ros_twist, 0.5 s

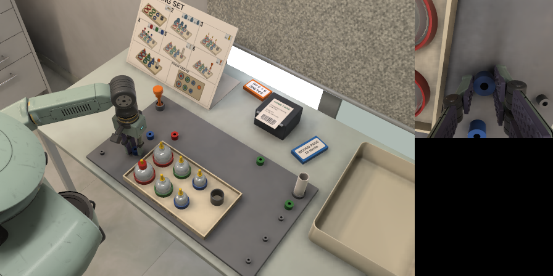R 567 131 37, 0 0 -100, -18 98 0, 23. Base. Camera 59 -514 1044, 52 37 -77, 59 -81 0

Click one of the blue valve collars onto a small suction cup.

twist: {linear: {x: 0.001, y: -0.011, z: 0.097}, angular: {x: 0.00, y: 0.00, z: 0.00}}
gripper: {position: 0.013}
cmd_vel: {linear: {x: 0.000, y: 0.000}, angular: {z: 0.000}}
